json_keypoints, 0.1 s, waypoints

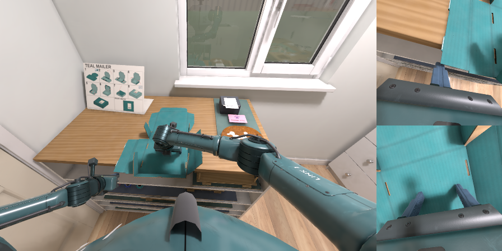R 518 77 867, 35 -3 -93, -7 -100 0, 79. L 417 328 824, 65 -4 -76, -5 -100 1, 0. Base. Camera 110 -2 1423, 73 -1 -68, -1 -100 0
{"right": {"points": [475.9, 80.8, 979.6, 522.0, 126.7, 867.3, 514.7, 27.8, 867.6]}, "left": {"points": [339.0, 332.8, 914.8, 416.3, 317.8, 823.6, 417.3, 337.8, 823.4]}, "base": [0.0, 0.0, 0.000]}

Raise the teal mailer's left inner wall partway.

{"right": {"points": [475.7, 82.1, 970.3, 520.5, 126.6, 856.7, 513.3, 27.0, 858.8]}, "left": {"points": [339.2, 334.0, 914.0, 416.2, 318.8, 822.7, 417.3, 339.4, 822.5]}, "base": [0.0, 0.2, -0.001]}
